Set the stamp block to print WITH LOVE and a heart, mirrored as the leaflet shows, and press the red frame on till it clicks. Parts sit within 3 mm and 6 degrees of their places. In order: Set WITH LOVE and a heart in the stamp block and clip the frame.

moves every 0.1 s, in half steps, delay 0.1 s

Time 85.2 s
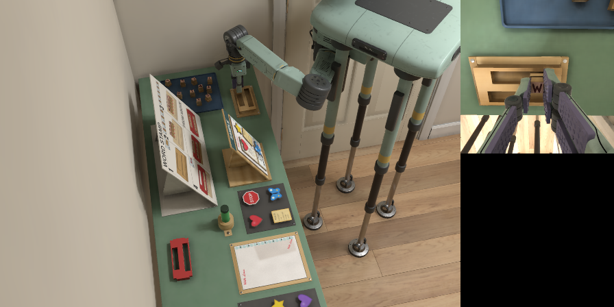C551 R491860623500600500482500598015e553805558

R500510500
R500510500
R500512502
R500512502
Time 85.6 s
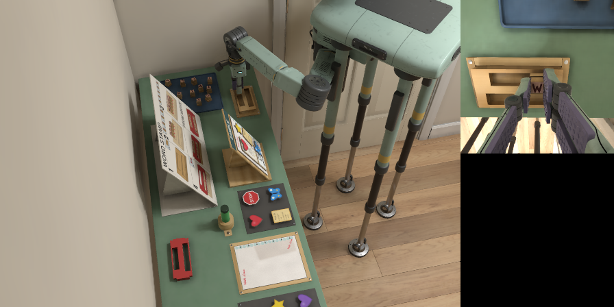C551 R491862623500600500482500598015e553806558

R500510502
R500508500
R500506500
hold
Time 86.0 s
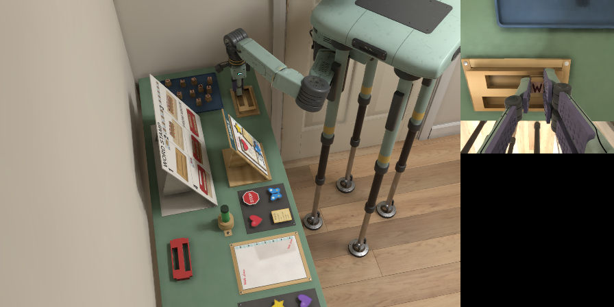C551 R491864624500600500482500598015e553807558

hold
R500500500500500500510
R500500500500500500506
hold
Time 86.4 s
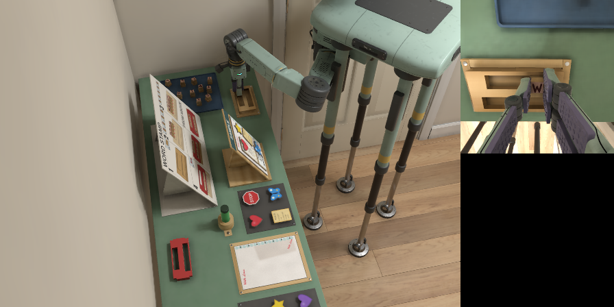C551 R491864624500600500482500598019e553807558

hold
R500492500
R500476500
R490458500
